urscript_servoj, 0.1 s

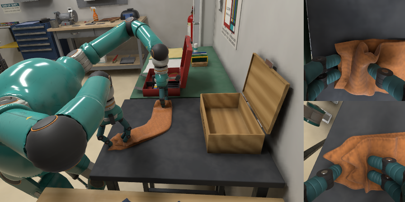R joints 123 66 -75 141 100 -83 71, 334 -104 869, 4 3 -100, 86 51 5, 36, tips 0 -26 145, 12 26 146, -12 26 146. L joints 136 71 -102 111 -72 74 -27, 490 165 868, 1 -3 -100, -1 -100 3, 37, tips 0 27 145, 12 -27 147, -12 -27 146. Torso joints 351. Base. Camera 562 -646 1343, -13 86 -50, 99 10 -9
servoj([2.1410, 1.1478, -1.3169, 2.4543, 1.7439, -1.4491, 1.2476]) # right
rq_move(183) # right
set_thumb([0.000, -0.026, 0.145]) # right
set_index([0.012, 0.026, 0.146]) # right
set_middle([-0.012, 0.026, 0.146]) # right
servoj([2.3701, 1.2313, -1.7723, 1.9301, -1.2625, 1.2832, -0.4772]) # left
rq_move(179) # left
set_thumb([0.000, 0.027, 0.145]) # left
set_index([0.012, -0.027, 0.147]) # left
set_middle([-0.012, -0.027, 0.146]) # left
set_torso([0.351])
set_base([0.000, 0.000, 0.0000])

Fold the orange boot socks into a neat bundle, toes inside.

servoj([2.1435, 1.1455, -1.3150, 2.4500, 1.7383, -1.4490, 1.2474]) # right
rq_move(200) # right
set_thumb([0.000, -0.022, 0.145]) # right
set_index([0.012, 0.022, 0.146]) # right
set_middle([-0.012, 0.022, 0.146]) # right
servoj([2.3885, 1.2208, -1.7955, 1.9259, -1.2506, 1.2685, -0.4783]) # left
rq_move(195) # left
set_thumb([0.000, 0.023, 0.145]) # left
set_index([0.012, -0.022, 0.147]) # left
set_middle([-0.012, -0.022, 0.146]) # left
set_torso([0.350])
set_base([0.000, 0.000, 0.0003])
